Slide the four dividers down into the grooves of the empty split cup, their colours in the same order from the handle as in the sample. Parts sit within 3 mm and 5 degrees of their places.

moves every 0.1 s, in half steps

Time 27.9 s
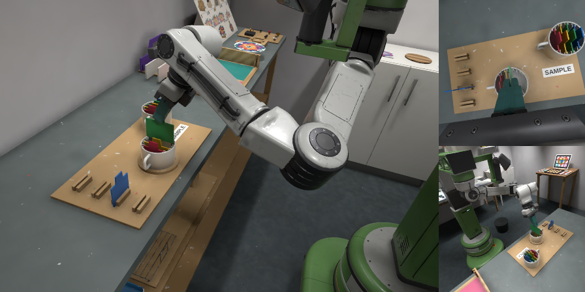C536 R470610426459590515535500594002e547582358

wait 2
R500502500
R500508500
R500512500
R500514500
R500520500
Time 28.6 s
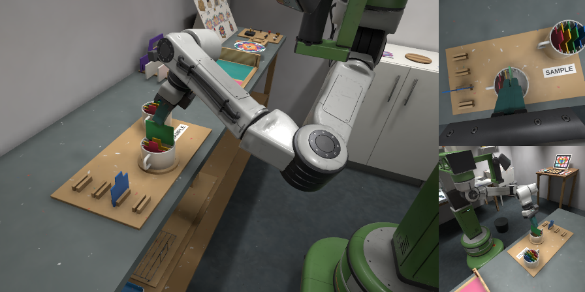C536 R470613426459590515535500594002e547584358

R500528500
R500538500
R500544500
R502544500
R500536500
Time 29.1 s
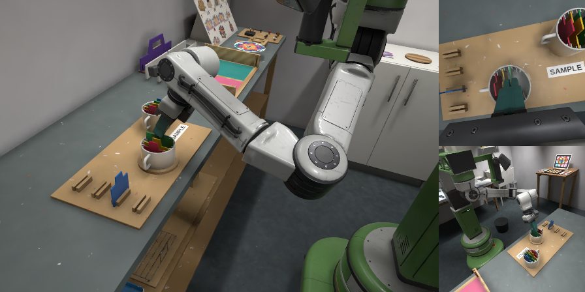C536 R470623426459590515535500594002e550590359

R500526500
R500514500
R502506500
hold
hold
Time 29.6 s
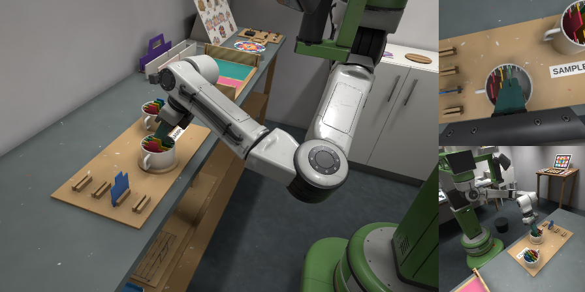C536 R470626426459590515535500594002e551592360

R500500500500500500510
R500500500500500500507
hold
hold
hold
hold
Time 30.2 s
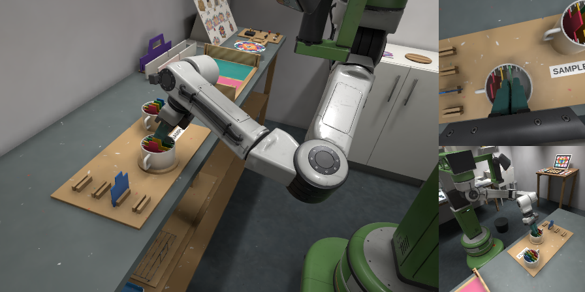C536 R470626426459590515535500594008e551592360

hold
hold
hold
hold
hold
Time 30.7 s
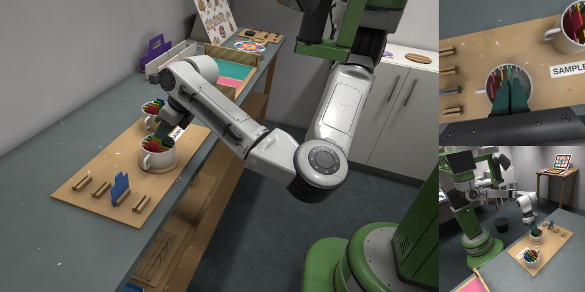C536 R470626426459590515535500594008e551592360

hold
hold
hold
hold
hold
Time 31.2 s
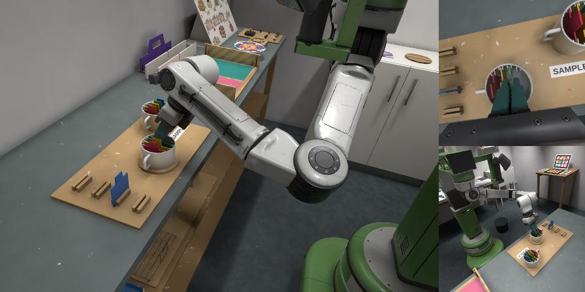C536 R470626426459590515535500594008e551592360

hold
hold
hold
hold
R500486500
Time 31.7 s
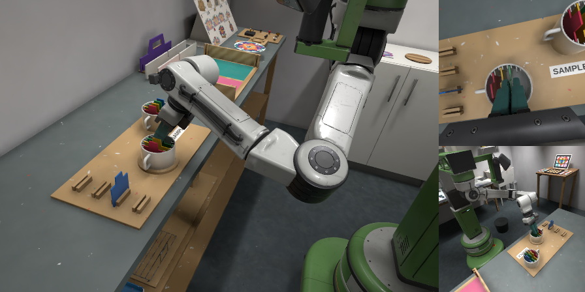C536 R470626426459590515535500594008e551592360

R500472500500500500524
R499456496500498500500
R494446487500490500500
R487452471500470498500e485460493
R478464455500450498500
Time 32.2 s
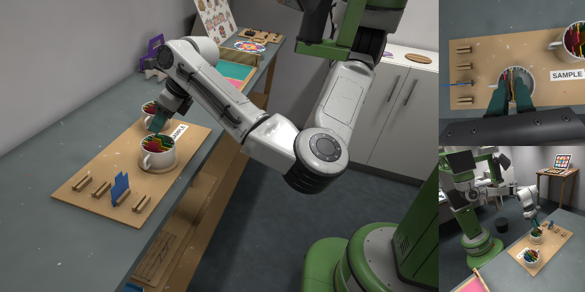C536 R468615421458590509521500598022e548585358

R472478444500436498500
R472490440500426498500
R473496436498422500500
R475498436498422500500
R475498436500420498500e467478512
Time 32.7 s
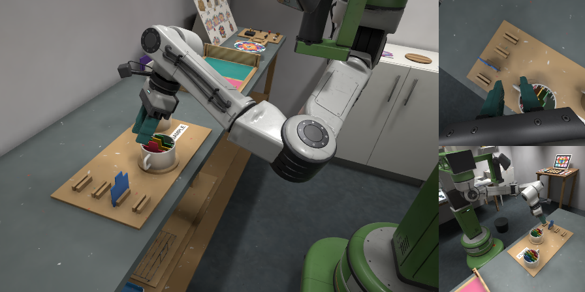C536 R461613405463591481454500589032e542580360

R475500438500420498500e466454508
R477500439500422500500e466438508
R479500439500424500500e467456514
R478506443500436500500e473470513
R479514449500454500500
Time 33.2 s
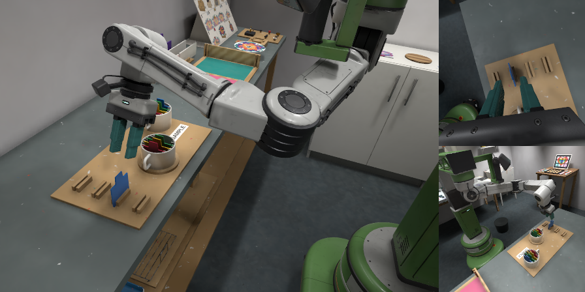C536 R455614389483591463409500543032e533569363

R485518463500474500500
R491520480
R497514493
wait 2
R500498500500500500500
R500500500
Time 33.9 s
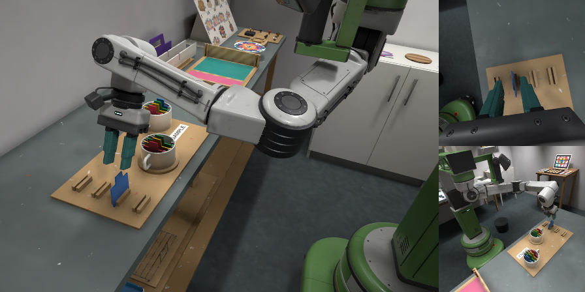C536 R453618385486591462407500536032e532571364

R500514502
R500528502500500500484
R500536500
R500536500
R500530500
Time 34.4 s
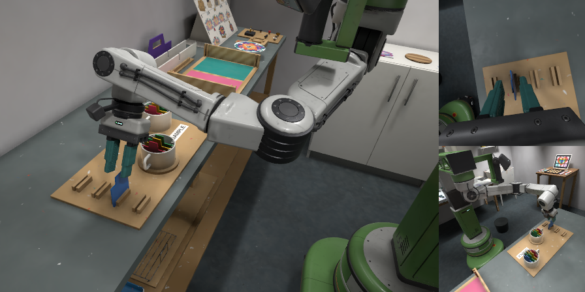C536 R453624385486591462406500535026e532575365

R500520500
R500510498
hold
R502500500
R502500502500500500484
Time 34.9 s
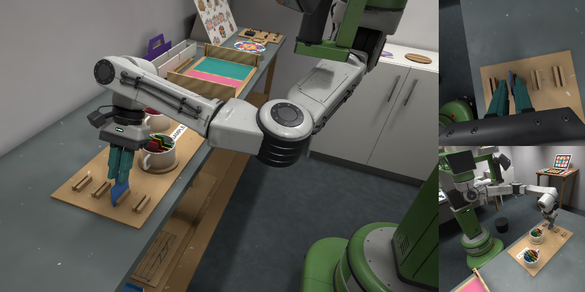C536 R453627385486591462407500535016e533576365

hold
hold
R500498500
hold
hold
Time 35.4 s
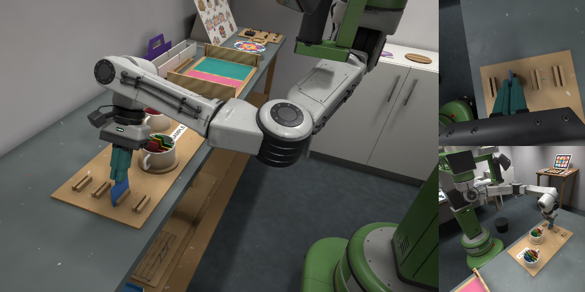C536 R453627385486591462406500535003e533576365

hold
hold
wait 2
R500486500
R500470500
R500448500500504500500
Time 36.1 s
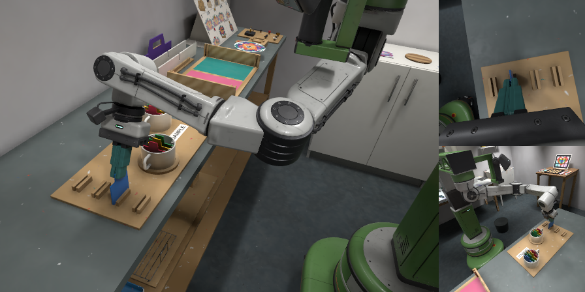C536 R453625385486591462406500535002e533575365

R501434504500510500500
R504426513500530500500e510474488
R506426523500550500500e519484483
R513436539500566500500e526498482
R520450555500574500500e528504483
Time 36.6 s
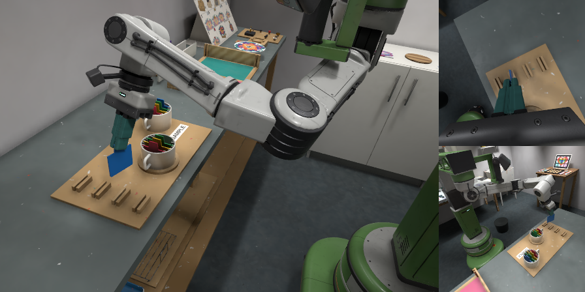C536 R455607390474591469424500565002e536569361

R526468568500578500500e528504483
R531484575500578500500e528506483
R533492577500578498500
R534496580502578498500
R534500580502578498500
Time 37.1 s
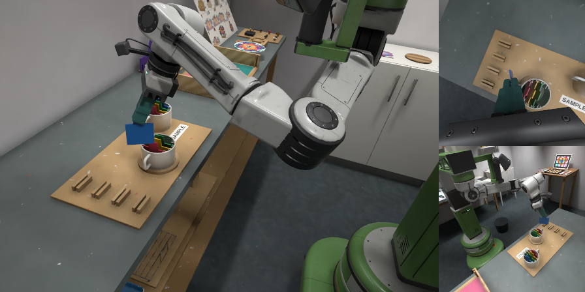C536 R462602410460591494485500599002e542572358

R536502578500576500500
R539506576500562500500
R536512572500546500500
R525524551502526498500
R515534529
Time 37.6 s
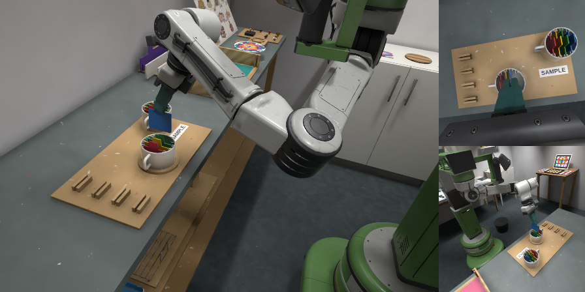C536 R471605428462591514534500594002e542577359

R506534511500502500500
R501526504
R500514500
hold
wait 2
R500502500
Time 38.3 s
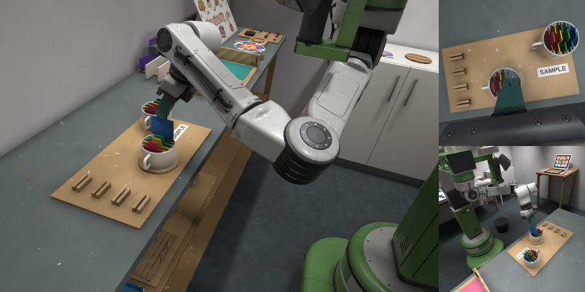C536 R472610430462591514535500594002e543581359

R500506500
R500510500
R500514500e504502499
R500522500
R500528500
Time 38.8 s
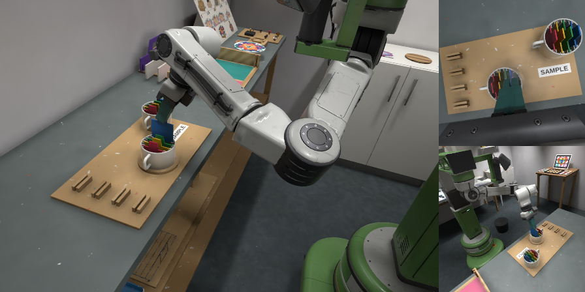C536 R472614430462591514535500594002e544582359

R500538500
R502544500
R502544500
R500536500
R500524500
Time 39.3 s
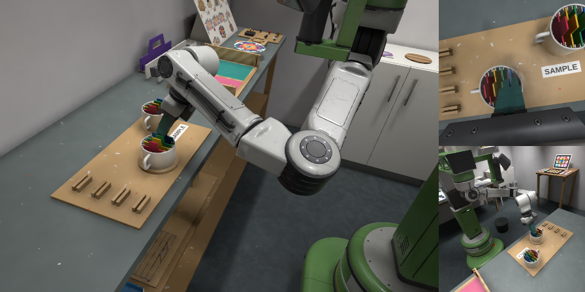C536 R472624430462591514535500594002e547588360

R500516500
hold
hold
hold
R500500500500500500510
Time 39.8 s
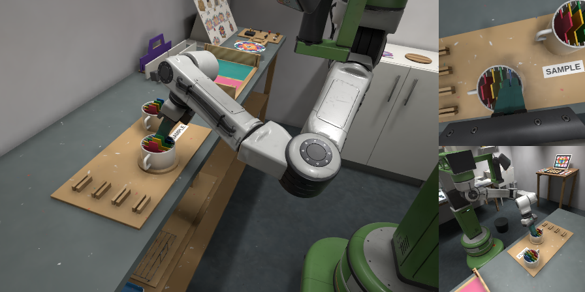C536 R472626430462591514535500594002e547590360

R500500500500500500507
hold
hold
hold
hold
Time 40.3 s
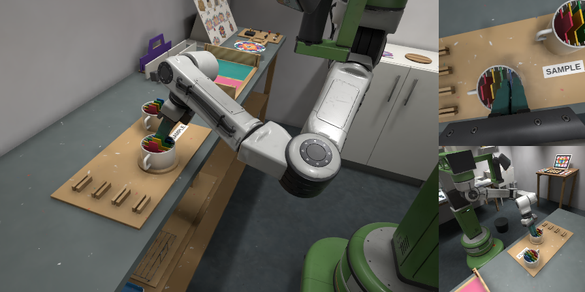C536 R472626430462591514535500594008e547590360

hold
hold
hold
hold
hold
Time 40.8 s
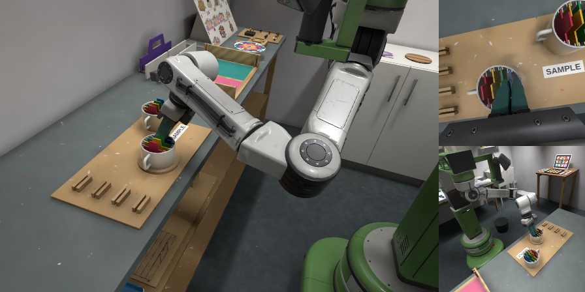C536 R472626430462591514535500594008e547590360

hold
R500488500
R502472500500500500540
R502452498500500500540
R504436499500500500540
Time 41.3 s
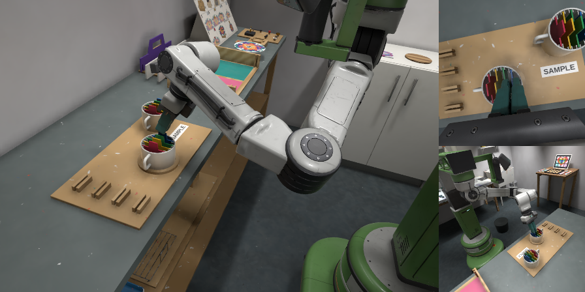C536 R472619430462591514535500594008e546587360

R515418495500500500540
R528412491500500500540
R539424485500500500540
R546444482500500500540
R539464485500500498540
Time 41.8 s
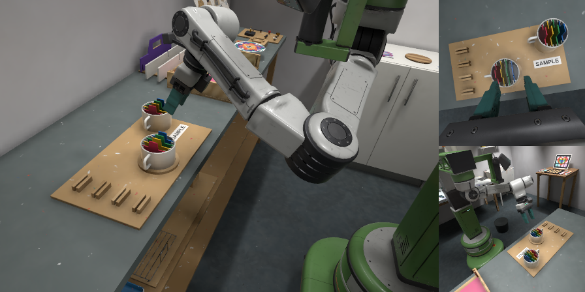C536 R481600426461591514535500594049e548576356

R528480489500500498540
R513494494500500500540
hold
R500500502
hold
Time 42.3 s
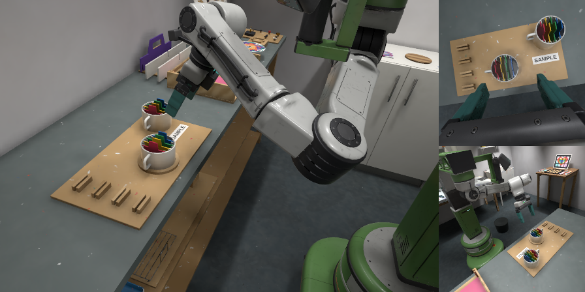C536 R484599425462591515535500594094e551575354

hold
hold
hold
hold
hold
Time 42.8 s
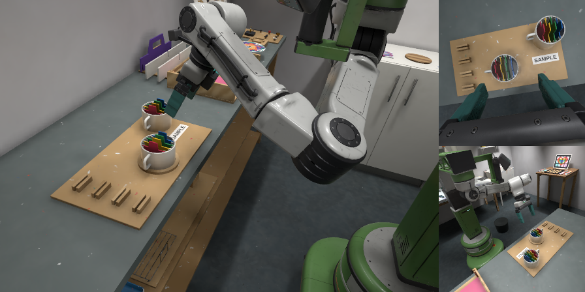C536 R484599425462591515535500594094e551575354

hold
hold
hold
hold
hold
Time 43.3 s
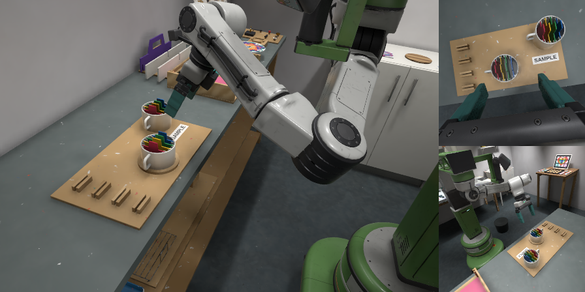C536 R484599425462591515535500594094e551575354

done
